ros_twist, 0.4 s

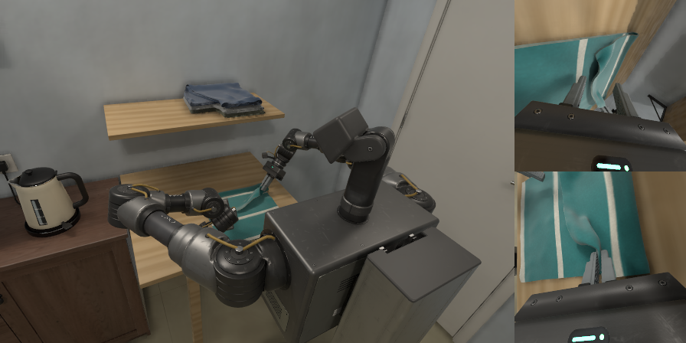R 653 -130 852, -14 61 -78, 99 5 -14, 6. L 540 105 870, 75 -31 -59, 62 0 79, 50. Base. Camera -255 422 1623, 73 -41 -54, -45 -89 7

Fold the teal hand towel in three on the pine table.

right_twist: {linear: {x: 0.036, y: 0.001, z: -0.020}, angular: {x: -0.01, y: -0.06, z: -0.03}}
right_gripper: {position: 0.007}
left_twist: {linear: {x: 0.000, y: 0.000, z: 0.000}, angular: {x: 0.00, y: 0.00, z: 0.00}}
left_gripper: {position: 0.050}
cmd_vel: {linear: {x: 0.000, y: 0.000}, angular: {z: 0.000}}
